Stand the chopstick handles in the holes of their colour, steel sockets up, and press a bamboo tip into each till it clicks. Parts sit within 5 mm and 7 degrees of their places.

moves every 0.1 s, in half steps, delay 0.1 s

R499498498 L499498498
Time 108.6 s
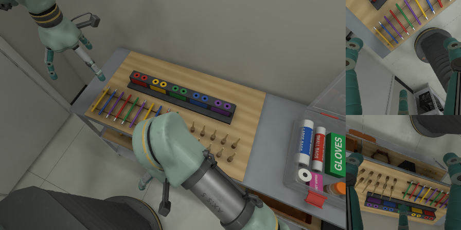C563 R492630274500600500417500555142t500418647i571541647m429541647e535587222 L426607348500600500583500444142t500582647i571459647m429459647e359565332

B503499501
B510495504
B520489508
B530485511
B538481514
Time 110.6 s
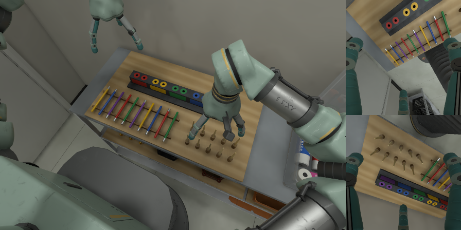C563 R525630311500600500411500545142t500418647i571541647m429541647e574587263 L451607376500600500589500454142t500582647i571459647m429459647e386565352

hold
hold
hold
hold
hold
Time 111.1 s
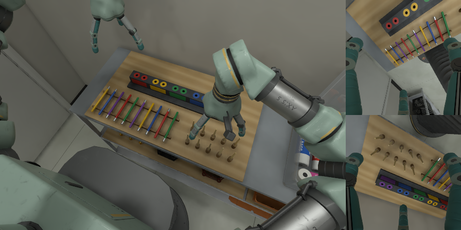C563 R525630310500600500411500545142t500418647i571541647m429541647e574587263 L451607376500600500589500454142t500582647i571459647m429459647e386565352

hold
R503496497 Lt500499500i499501500m501500500
R524486489500498500500 L499506492t500491500i492505500m508505500
R553474481500494500500 L500514487t500488500i490506500m510506500
R595460468500492500500 L500524483500498500500t500489500i490505500m510506500
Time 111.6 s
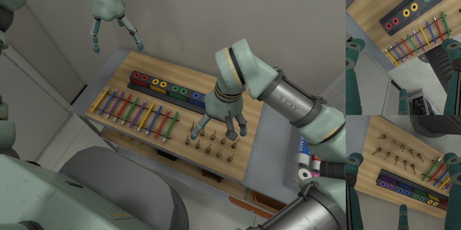C563 R527629310500600500411500545142t500418647i571541647m429541647e574587263 L451608376500600500589500454137t500577647i566462647m434462647e386565352

R631448457500488500500 L503532480t500492500i490505500m509505500
R656444450500486500500 L506544476500494500500t500494500i490505500m510506500
R668446446500486500500 L507552472500492500500t500495500i490506500m510506500
R664460447500488500500 L506562468500486500500t500495500i491506500m510505500
R648476451500490500500 L503566467500482500500t500493500i490506500m510506500
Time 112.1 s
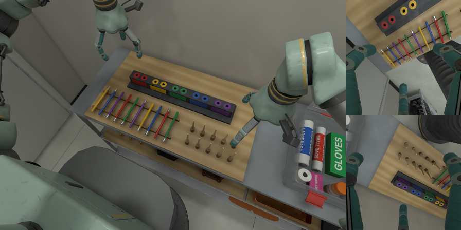C563 R553620302500600500407500538142t500418647i571541647m429541647e581580243 L452616372500600500590500457105t500564647i551470647m449471647e385570354

R612500462500492500500 L503568467500476500500t500492500i490506500m510506500
R574516475 L504568469500474500500t500491500i490506500m510506500
R538520486 L504566469500470500500t500492500i490506500m510506500
L504564471499466498500t500492500i490506500m510506500
R503504497501500497500 L502564470499464498500t500492500i489506500m511506500
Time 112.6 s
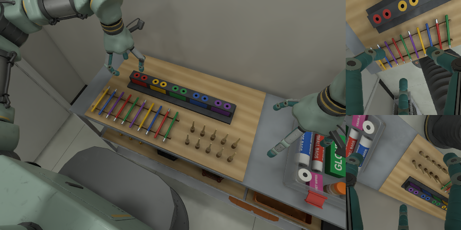C563 R572621296499600500406499534142t500418647i571541647m429541647e584579229 L453630366499600500596501473075t500552647i537479647m463479647e384579356

L502564470500462500500t500489500i489506500m511506500
L502564471500462500500t500488500i495503500m505503500
L502564471500460500500t500488500i496503500m504503500
L503564473500460500500t500487500
L503562473500460500500t500491497i486508495m514508495
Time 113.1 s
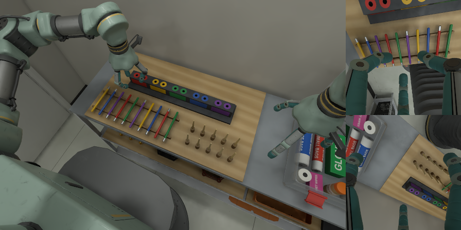C563 R572622296500600500406500534142t500418647i571541647m429541647e584580229 L454643360500600500600500499047t500535647i526485647m474485647e384589357

L504562475502458499500t500497500i499500500m501500500e509564501
L502562476500456500500t500498500e506564500
L502562476500454500500
L501560478500454500500
L501560478500454500500
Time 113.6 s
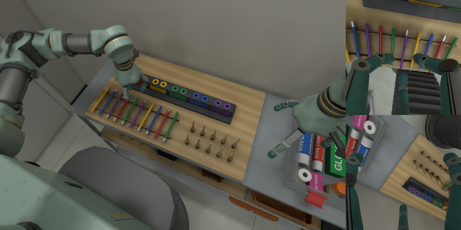C563 R572622296500600500406500534142t500418647i571541647m429541647e584579229 L455655356499600500596501528039t500528646i524486647m476486647e385601357

L501560480502454499500
L502560482502458499500
L501560485500464500500
L500554487499474498500
L498548490499484498500
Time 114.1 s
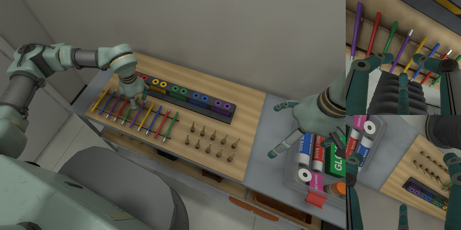C563 R572622296500600500406500534142t500418647i571541647m429541647e584579229 L456667353499600500584500554040t500528646i524486647m476486647e386611356

L499538492
L498530494500496500500
L499524496
L499520496
hold
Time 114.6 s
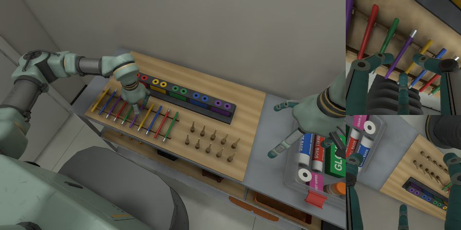C563 R572622296500600500406500534142t500418647i571541647m429541647e584579229 L456675352500600500581500558040t500528646i524486647m476486647e386617355

L497506499
hold
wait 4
R497494497 L497496497
R495494498 L497494497
hold
